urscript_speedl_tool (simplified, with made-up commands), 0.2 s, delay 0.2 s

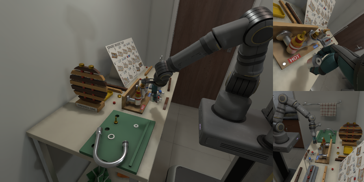R 120 400 672, 0 100 1, 8 -1 100, 36, tips 12 14 105, 20 63 105, 6 63 105. Base. Camera 493, 3 49 87, 100 -6 0

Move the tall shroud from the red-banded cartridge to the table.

speedl(in_tool([0.000, -0.001, 0.025, 0.01, 0.01, 0.02]), a=5)
rq_move(187)
set_thumb([0.000, 0.000, 0.000])
set_index([0.000, 0.000, 0.000])
set_middle([0.000, 0.000, 0.000])
set_base([0.000, 0.000, 0.00])
